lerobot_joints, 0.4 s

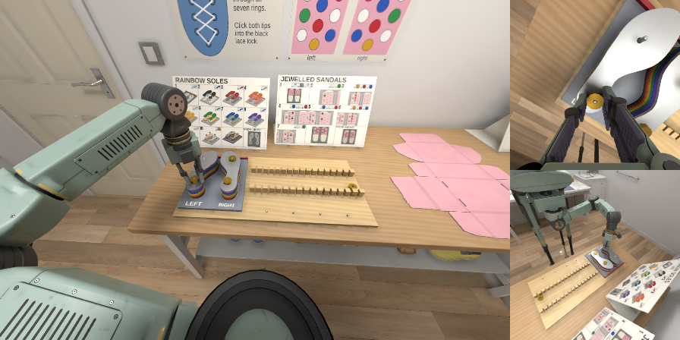R joints -89 103 74 113 72 99 -62, 597 220 93, 0 0 -100, 58 -82 0, 25. Torso joints 584. Base. Head 3 45. Camera 237 4 496, 71 4 -71, 5 -100 0
{"j1.pos": -89.1, "j2.pos": 102.8, "j3.pos": 74.4, "j4.pos": 112.6, "j5.pos": 72.2, "j6.pos": 99.0, "j7.pos": -61.8, "grip.pos": 21, "t1.pos": 583.9, "forward.pos": 0.0, "left.pos": 0.0, "turn_left.pos": 0.0, "pan.pos": 2.9, "tilt.pos": 45.0}

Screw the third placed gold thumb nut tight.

{"j1.pos": -89.1, "j2.pos": 102.9, "j3.pos": 74.4, "j4.pos": 112.5, "j5.pos": 72.0, "j6.pos": 98.9, "j7.pos": -9.5, "grip.pos": 0, "t1.pos": 584.2, "forward.pos": -0.1, "left.pos": -0.1, "turn_left.pos": 0.0, "pan.pos": 2.9, "tilt.pos": 45.0}
